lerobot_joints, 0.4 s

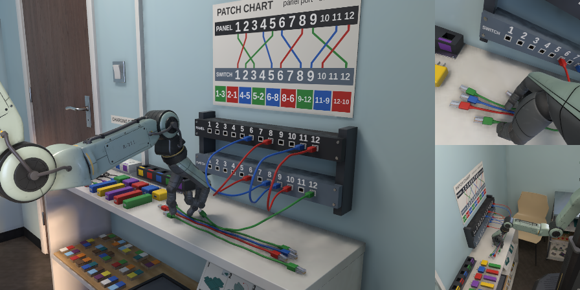R joints -79 16 87 -5 -78 30, 171 565 30, -25 -9 -96, 59 78 -23, 17, tips 19 31 148, 20 81 150, 8 52 89, -14 49 79. Torso joints 704. Base. Camera 698 -254 411, -45 87 -20, 89 45 0
{"j1.pos": -79.2, "j2.pos": 15.6, "j3.pos": 87.2, "j4.pos": -4.5, "j5.pos": -78.1, "j6.pos": 29.6, "grip.pos": 15, "thumb_x.pos": 19.4, "thumb_y.pos": 30.8, "thumb_z.pos": 148.3, "index_x.pos": 20.0, "index_y.pos": 81.4, "index_z.pos": 150.2, "middle_x.pos": 8.2, "middle_y.pos": 52.2, "middle_z.pos": 89.3, "ring_x.pos": -13.7, "ring_y.pos": 48.6, "ring_z.pos": 79.4, "t1.pos": 704.2, "forward.pos": 0.0, "left.pos": 0.0, "turn_left.pos": 0.0}

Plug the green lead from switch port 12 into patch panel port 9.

{"j1.pos": -77.1, "j2.pos": 15.1, "j3.pos": 88.7, "j4.pos": -6.9, "j5.pos": -72.1, "j6.pos": 27.3, "grip.pos": 14, "thumb_x.pos": 19.5, "thumb_y.pos": 30.6, "thumb_z.pos": 148.4, "index_x.pos": 19.7, "index_y.pos": 81.5, "index_z.pos": 150.2, "middle_x.pos": 8.2, "middle_y.pos": 52.1, "middle_z.pos": 88.6, "ring_x.pos": -13.7, "ring_y.pos": 48.0, "ring_z.pos": 79.0, "t1.pos": 704.3, "forward.pos": 0.0, "left.pos": 0.0, "turn_left.pos": 0.0}
